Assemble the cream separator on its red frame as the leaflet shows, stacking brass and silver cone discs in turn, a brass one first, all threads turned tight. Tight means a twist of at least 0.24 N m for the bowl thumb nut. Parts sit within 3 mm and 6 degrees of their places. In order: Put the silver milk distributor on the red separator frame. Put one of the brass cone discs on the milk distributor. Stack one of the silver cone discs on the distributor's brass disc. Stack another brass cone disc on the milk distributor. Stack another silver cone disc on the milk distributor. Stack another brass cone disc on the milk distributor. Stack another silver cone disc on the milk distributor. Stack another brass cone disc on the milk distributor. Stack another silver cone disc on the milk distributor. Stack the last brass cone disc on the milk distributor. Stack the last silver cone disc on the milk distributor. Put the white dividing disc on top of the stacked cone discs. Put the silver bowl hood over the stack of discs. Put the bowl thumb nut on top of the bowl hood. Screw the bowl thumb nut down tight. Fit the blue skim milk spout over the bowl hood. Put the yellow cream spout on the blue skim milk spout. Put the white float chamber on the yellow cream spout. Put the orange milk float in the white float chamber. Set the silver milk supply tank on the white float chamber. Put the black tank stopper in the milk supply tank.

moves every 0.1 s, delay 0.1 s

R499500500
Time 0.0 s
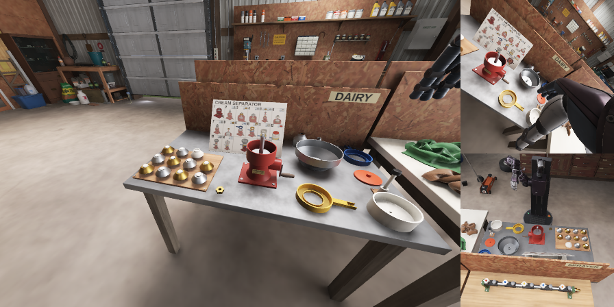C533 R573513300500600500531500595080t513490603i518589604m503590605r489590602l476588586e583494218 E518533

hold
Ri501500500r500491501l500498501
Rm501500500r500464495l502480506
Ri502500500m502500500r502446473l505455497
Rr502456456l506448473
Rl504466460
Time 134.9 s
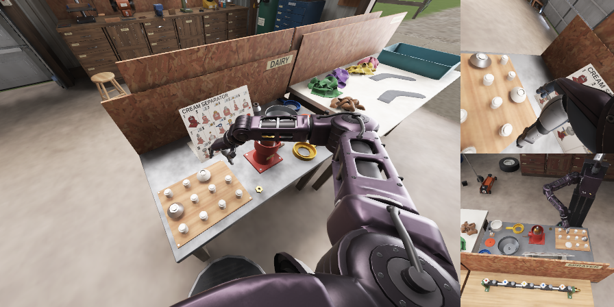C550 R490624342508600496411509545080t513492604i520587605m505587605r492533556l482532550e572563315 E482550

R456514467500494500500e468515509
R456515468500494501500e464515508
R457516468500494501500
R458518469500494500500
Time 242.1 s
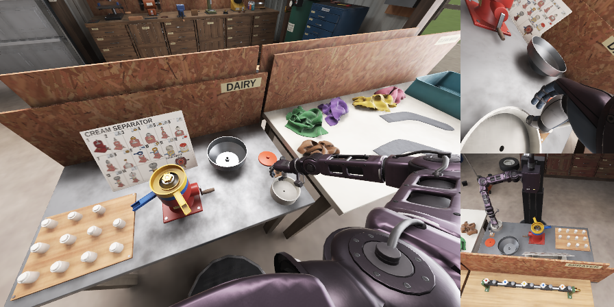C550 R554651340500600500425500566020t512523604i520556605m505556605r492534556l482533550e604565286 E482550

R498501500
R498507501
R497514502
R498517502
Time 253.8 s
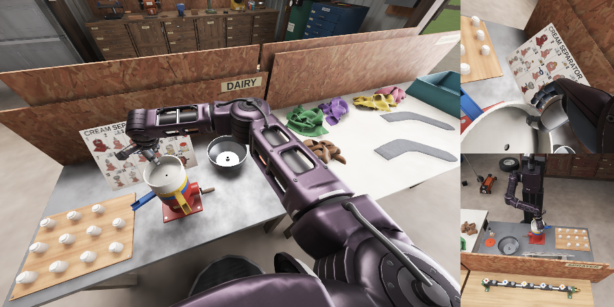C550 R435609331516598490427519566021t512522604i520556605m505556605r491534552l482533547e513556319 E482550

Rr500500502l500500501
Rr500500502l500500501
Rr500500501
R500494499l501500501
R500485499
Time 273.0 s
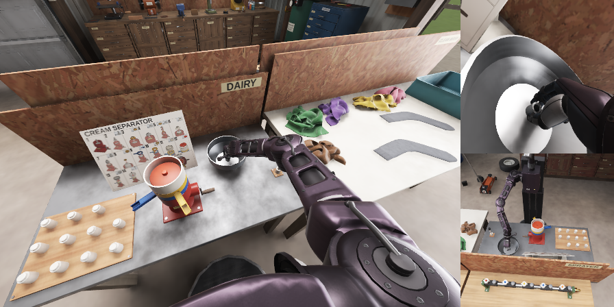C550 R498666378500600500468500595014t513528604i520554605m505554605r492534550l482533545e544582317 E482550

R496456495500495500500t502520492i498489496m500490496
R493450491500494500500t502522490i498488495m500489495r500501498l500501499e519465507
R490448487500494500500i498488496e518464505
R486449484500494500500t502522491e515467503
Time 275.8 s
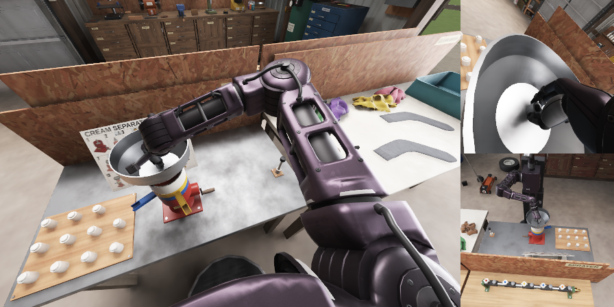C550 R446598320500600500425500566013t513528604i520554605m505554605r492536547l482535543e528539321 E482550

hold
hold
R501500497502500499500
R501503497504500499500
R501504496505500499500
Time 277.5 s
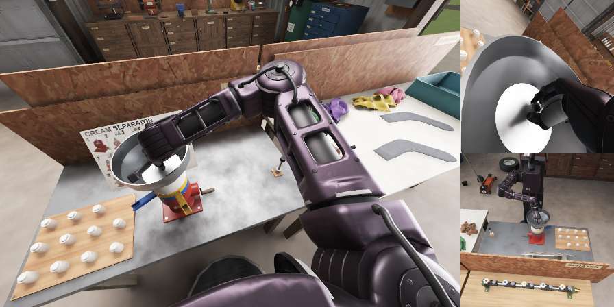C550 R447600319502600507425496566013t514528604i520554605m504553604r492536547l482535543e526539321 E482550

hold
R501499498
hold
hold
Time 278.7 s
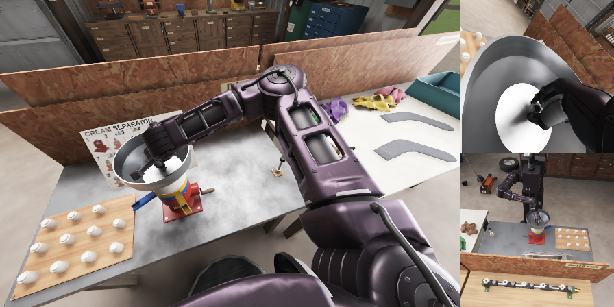C550 R447602319500600502425499566013t513528604i520554605m504553604r492536547l482535543e527541322 E482550

R500502498
R499502499
hold
R500498499
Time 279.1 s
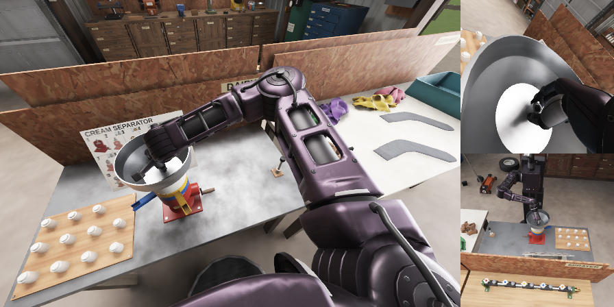C550 R446603319500600502425499566013t513528604i520554605m504552604r492536547l482535543e527542322 E482550

hold
R499499499
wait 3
Rt500513496i499493498m501494498
Rt500502500i500499500m500499500
R500500498t500498500i500502500m500502500
Rt500497500i500504500m499504500
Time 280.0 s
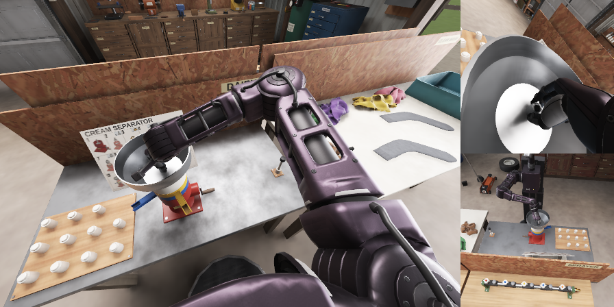C550 R447603319500600502425499566014t513527604i520554605m504553605r492536547l482535543e527542322 E482550

Rt500491500i500508500m500508500r500499501l500499501
Rt500487500i500512500m501513500r500500503l500500502
Rt500490500i500507500m501509500r500499504l500499503
Rt500495500i500502500m501503501r500497504l501498503
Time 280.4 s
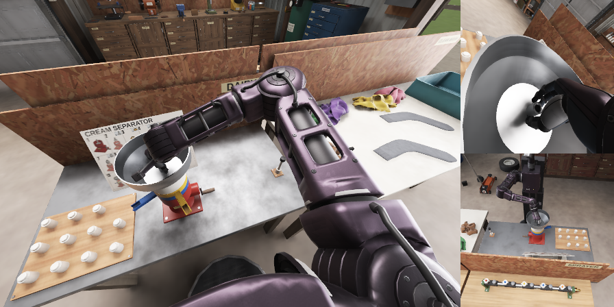C550 R447603319500600502425499566030t513519605i520562605m504561605r492536548l481535544e527542322 E482550

Rr500498504l501498504
Rr500499504
Rl500500503
R499499499
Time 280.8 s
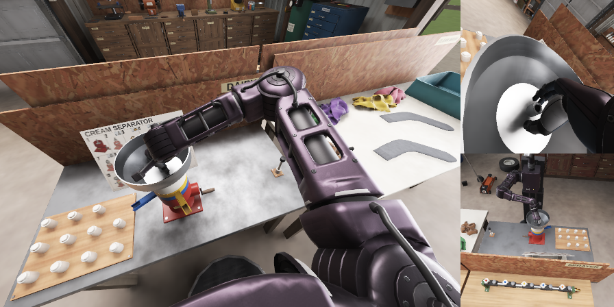C550 R447603319500600502425499566038t512514605i520565605m505565606r492534554l482533548e527542322 E482550

Rr500500501
hold
hold
R500491499
R500481499
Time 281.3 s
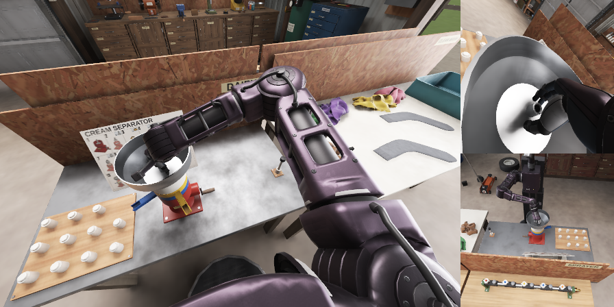C550 R447603319500600502425499566038t512514605i520564605m505565606r492534555l482533550e527542322 E482550

R499476499
R499475498
R499475499
R500475499
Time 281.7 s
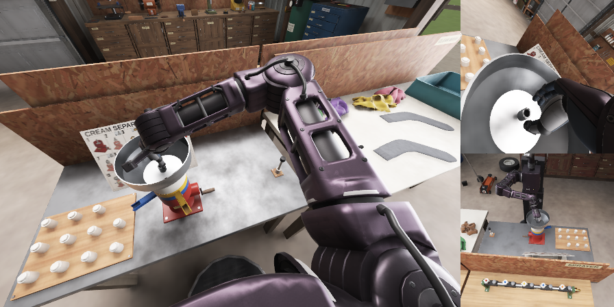C550 R447591319500600502425499566038t512514605i520564605m505565606r492534555l482533550e529535321 E482550

R500476499e503483496
R501476499t500496500i500504500m501504500
R507476501500501500500
R515477505
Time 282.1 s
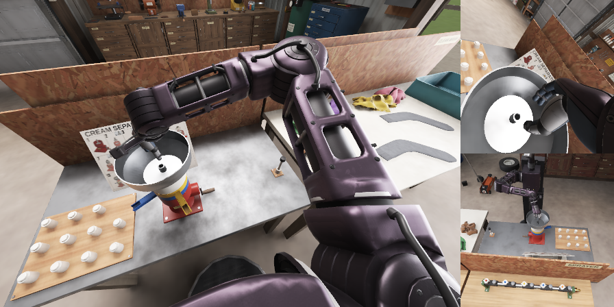C550 R447582320500600502425499567041t512513605i520566605m505566606r492534555l482533550e530530320 E482550

R530483510500502500500
R542490514500503500500
R549496516499503500500e551502497
R550501516499502500500e552503493
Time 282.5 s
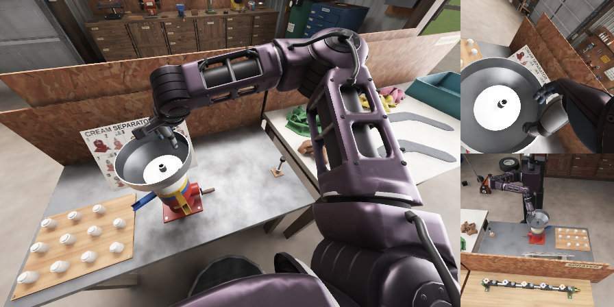C550 R464576326500600502428498569045t512510605i520568605m506568606r492534555l482533550e549527319 E482550

R550505516500502499500
R549508515500503499500
R548510516500503499500
R549512516500503500500
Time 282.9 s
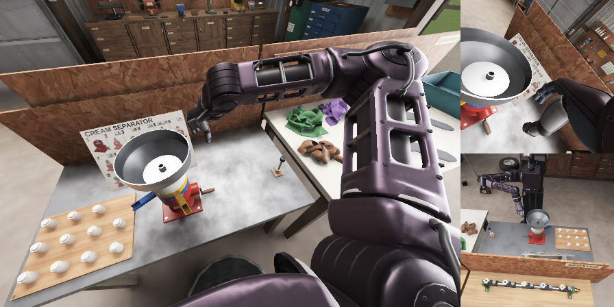C550 R486579333500600502431499572045t512510605i520568605m506568606r492534555l482533550e570532314 E482550

R549513516500503500500
R548514515500503499500e541514477
R547516516499503499500
R547518516499503500500
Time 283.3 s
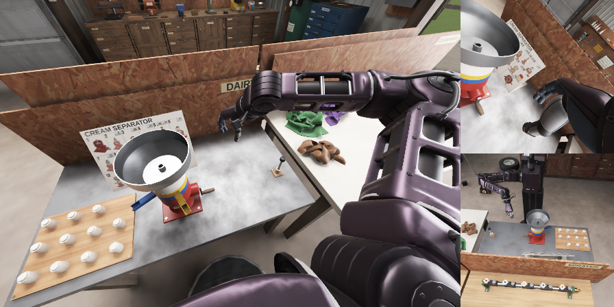C550 R504585339500600501433499575045t512510605i520568605m506568606r492534555l482533550e584538307 E482550

R547519516500503500500
R547520515500503499500
R546522515500503499500
R544523515
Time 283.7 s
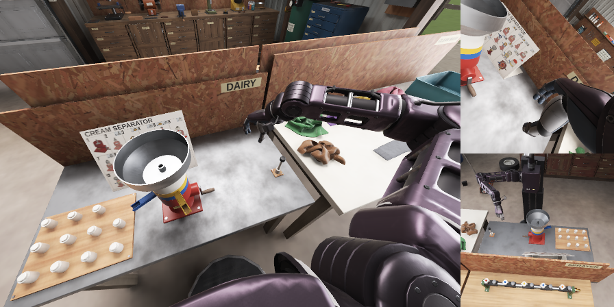C550 R527595347500600500437499578045t512510605i520568605m506568606r492534555l482533550e599547294 E482550

R544526515500503500500
R542527514500503500500
R541530514500503500500
R539532513500503500500
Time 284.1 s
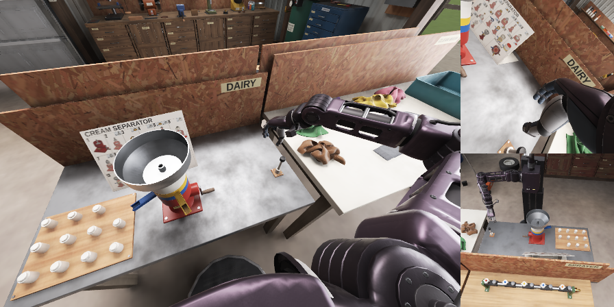C550 R544605353499600500439499580045t512510605i520568605m506568606r492534555l482533550e604551288 E482550

R536536512500503499500
R533539511500503499500
R526541508500503500500e498505505
R518540506501503500500e494505510
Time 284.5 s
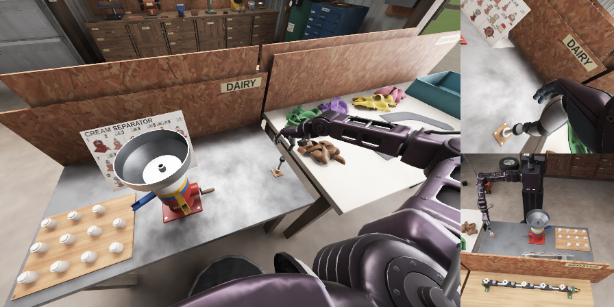C550 R559621358500600499443500582045t512510605i520568605m506568606r492534555l482533550e605554286 E482550

R510531504
R504522501500501499500
R500511499
hold
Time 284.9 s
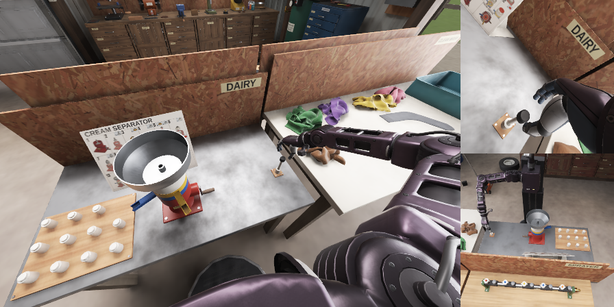C550 R563634360500600500445500583045t512510605i520568605m506568606r492534555l482533550e603556289 E482550

hold
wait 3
R498499500
hold
hold
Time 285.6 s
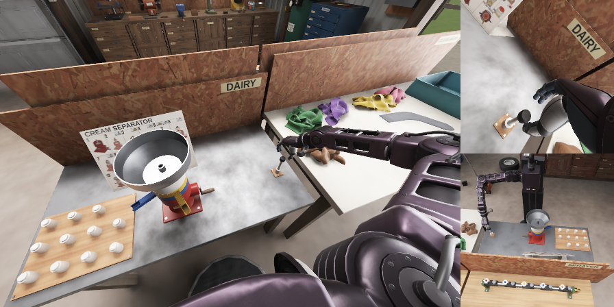C550 R563634360500600500445500583045t512510605i520568605m506568606r492534555l482533550e602556290 E482550

hold
R501506499
R502513500
R501516500
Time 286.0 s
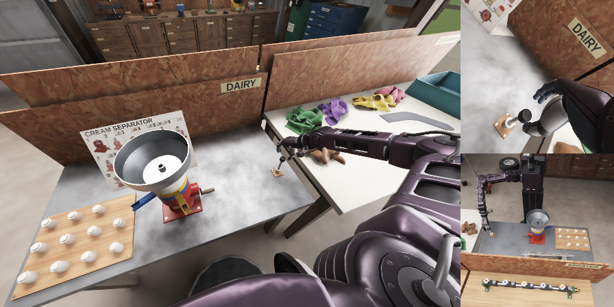C550 R563636360500600500445500583045t512510605i520568605m506568606r492534555l482533550e602557290 E482550

R500515499
R499512499
R499509499
hold
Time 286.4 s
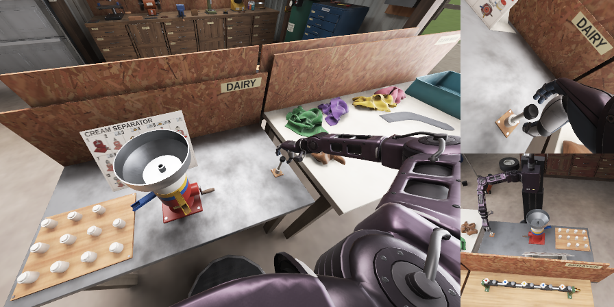C550 R564642360500600500445500583045t512510605i520568605m506568606r492534555l482533550e600559292 E482550

R499501499
hold
Rt500513500i500488500m500488500
hold
Rt500512500i500488500m500488500
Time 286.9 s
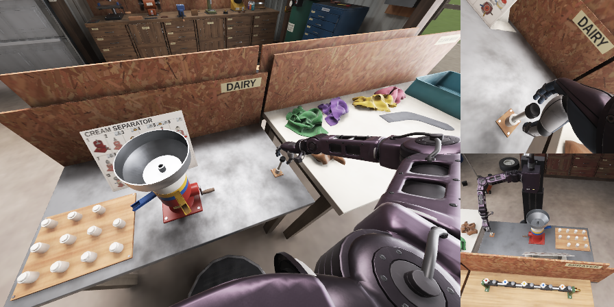C550 R564643360500600500445500583034t512516605i520563606m506563606r492534555l482533550e600559293 E482550

Rt501505499i500497499m499497499
Rt501510497i499495498m499495497r500500498l500500498
Rt502517495i499492498m499493497l501500498
Ri499491498m500492497r500500497
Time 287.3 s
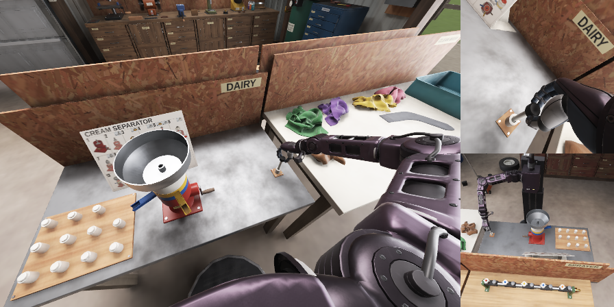C550 R564643360500600500445500583021t513523604i520557605m505556605r492534555l482533550e600559293 E482550

Rl501501498
Rt501516495i499490497m500492497r500500498
Rr500500498l500500498
Rr500500498l500500498
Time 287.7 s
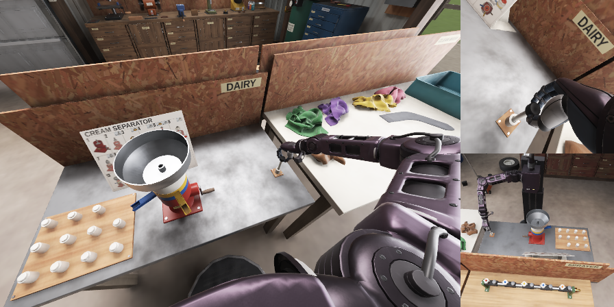C550 R564643360500600500445500583018t513524604i521556605m505555605r492534552l483534547e600559293 E482550

R499495499
R498487499r500500498l500500498
R498480499
R499479499
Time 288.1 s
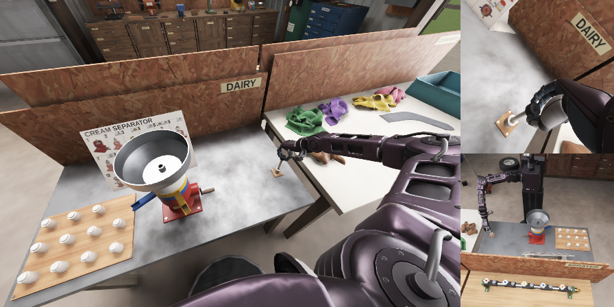C550 R564639360500600500445500583018t513524604i521556605m505555605r492534550l482534545e601559292 E482550

R499474499m500493498r500501498l500501499
R497467498500498500500
R494458497500496500500
R489451496500496500500
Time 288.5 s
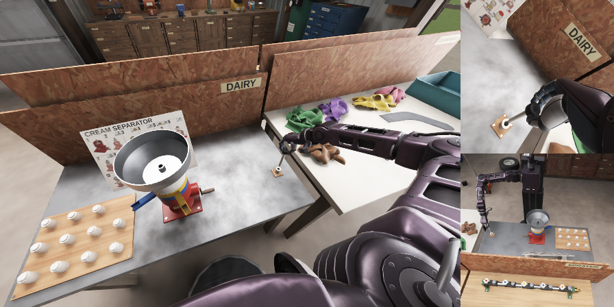C550 R563624360500600500443500582018t513524604i521556605m505555605r492535548l482534543e604555286 E482550

R484448495500496500500r499501499l500501499
R480449493500495500500
R475451491500495500500
R471452490499495500500
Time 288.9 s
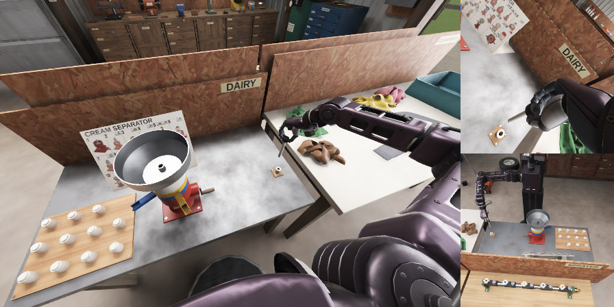C550 R556605358500600501438499578018t513524604i521556605m505555605r491535547l482535542e606553284 E482550

R468455490499495500500e495488507
R465457489500495500500e493487510
R462460487500495500500e491487513
R461463486499495500500e489486515
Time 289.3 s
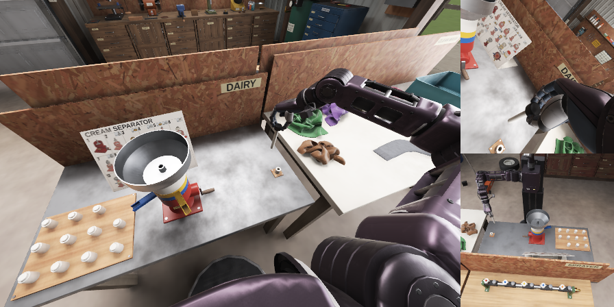C550 R541584352500600501432500573018t513524604i521556605m505555605r491535547l482535542e603547288 E482550

R459464486500495501500e485481517
R458467486500495501500e484481517
R456468485500495500500
R454471484500495500500
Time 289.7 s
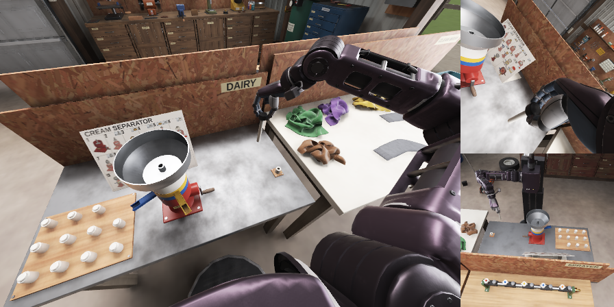C550 R523570346500600500427500568018t513524604i521556605m505555605r491535547l482535542e596538296 E482550

R454473484500495500500
R453474484500496500500
R452477484500496500500e470476517
R451479483500495501500e467476515
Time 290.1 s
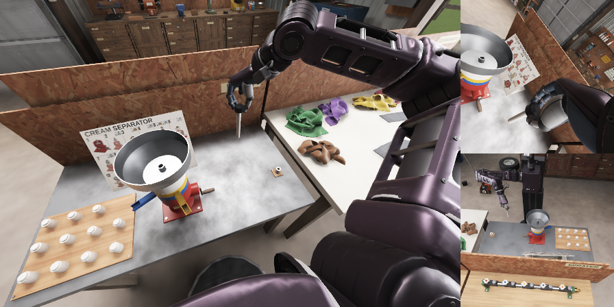C550 R506560340500600501423500564018t513524604i521556605m505555605r491535547l482535542e587532303 E482550

R450481482500495501500e465478514
R449484482500495500500e462480514
R449487482500495500500e459481512
R448491482500495501500e458484510
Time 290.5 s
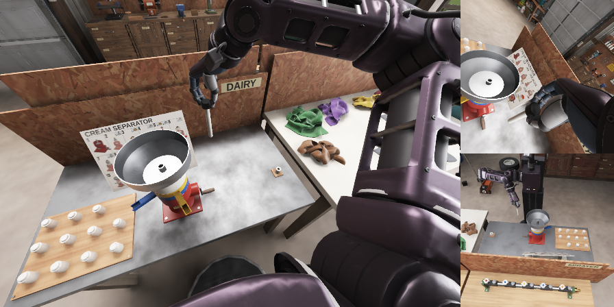C550 R485552333500600500418500558018t513524604i521556605m505555605r491535547l482535542e571521309 E482550

R448495481500495501500e456487508
R447499481500495500500e454490507
R449506482500496500500e455494505
R451514483500496501500e457499505
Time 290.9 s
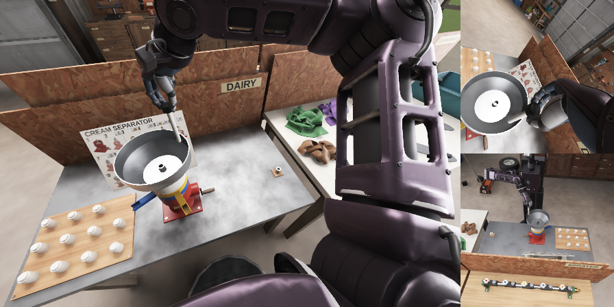C550 R460552325501600500414501551018t513524604i521556605m505555605r491535547l482535542e547514313 E482550

R460523486500496501500
R470531489501496501500
R482532493501496501500
R491526495
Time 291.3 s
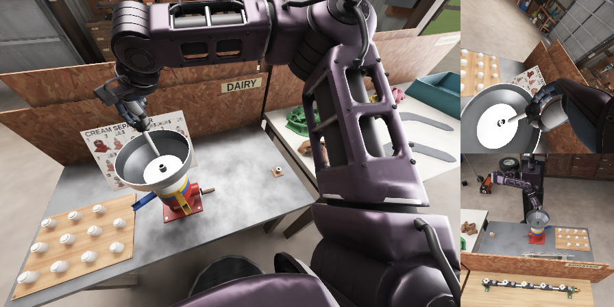C550 R447562320500600500412500547018t513524604i521556605m505555605r491535547l482535542e537517315 E482550

R497516498500499500500
R499507498500499500500
hold
hold
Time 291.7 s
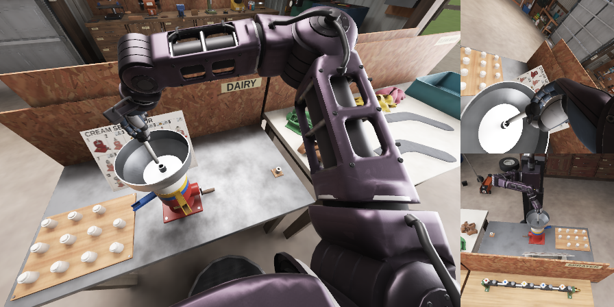C550 R446568320500600500411500545018t513524604i521556605m505555605r491535547l482535542e534521317 E482550

hold
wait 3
R501509499501500500500
R503518499
R502521499501500500500e502505502
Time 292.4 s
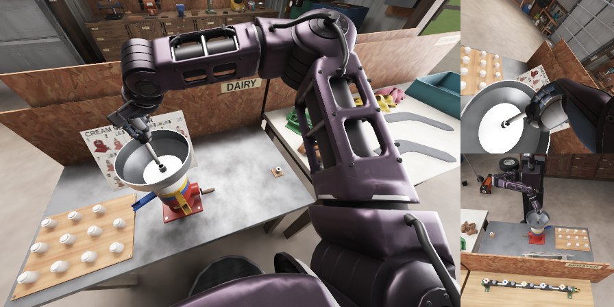C550 R446571320500600501411499545018t513524604i521556605m505555605r491535547l482535542e534522317 E482550

R500518499e500505502
R499513499e499506502
R499509499
R500504498
